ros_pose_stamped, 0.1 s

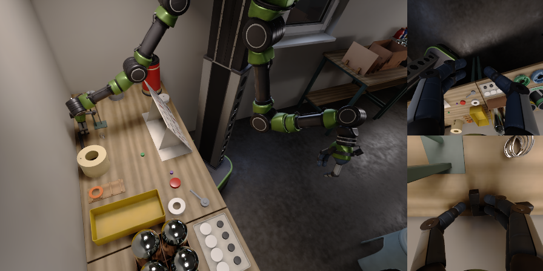R 537 -506 42, 6 -3 -100, 42 91 0, 32, tips 0 -26 145, 12 24 146, -12 24 147. L 164 666 354, 0 0 -100, 82 57 0, 32, tips 0 25 145, 12 -24 146, -12 -24 146. Base. Camera 888 500 1041, -58 -33 -74, -59 80 11
right_pose: {position: {x: 0.5369, y: -0.5059, z: 0.0424}, orientation: {x: 0.216, y: 0.976, z: -0.008, w: 0.034}}
right_gripper: {position: 0.0324}
right_thumb: {thumb_x: 0.0000, thumb_y: -0.0256, thumb_z: 0.1454}
right_index: {index_x: 0.0115, index_y: 0.0240, index_z: 0.1463}
right_middle: {middle_x: -0.0115, middle_y: 0.0239, middle_z: 0.1466}
left_pose: {position: {x: 0.1635, y: 0.6656, z: 0.3541}, orientation: {x: 0.464, y: 0.886, z: -0.002, w: 0.000}}
left_gripper: {position: 0.0319}
left_thumb: {thumb_x: 0.0000, thumb_y: 0.0249, thumb_z: 0.1454}
left_index: {index_x: 0.0115, index_y: -0.0241, index_z: 0.1464}
left_middle: {middle_x: -0.0115, middle_y: -0.0241, middle_z: 0.1464}
base: {forward: 0.0000, left: 0.0000, turn_left: 0.000}

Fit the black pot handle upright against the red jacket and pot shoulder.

right_pose: {position: {x: 0.5362, y: -0.5061, z: 0.0202}, orientation: {x: 0.209, y: 0.977, z: -0.008, w: 0.034}}
right_gripper: {position: 0.0326}
right_thumb: {thumb_x: 0.0000, thumb_y: -0.0258, thumb_z: 0.1454}
right_index: {index_x: 0.0115, index_y: 0.0243, index_z: 0.1464}
right_middle: {middle_x: -0.0115, middle_y: 0.0243, middle_z: 0.1467}
left_pose: {position: {x: 0.1637, y: 0.6655, z: 0.3540}, orientation: {x: 0.464, y: 0.886, z: -0.002, w: 0.001}}
left_thumb: {thumb_x: 0.0000, thumb_y: 0.0252, thumb_z: 0.1451}
left_index: {index_x: 0.0115, index_y: -0.0240, index_z: 0.1461}
left_middle: {middle_x: -0.0115, middle_y: -0.0235, middle_z: 0.1463}
base: {forward: 0.0000, left: 0.0001, turn_left: 0.000}
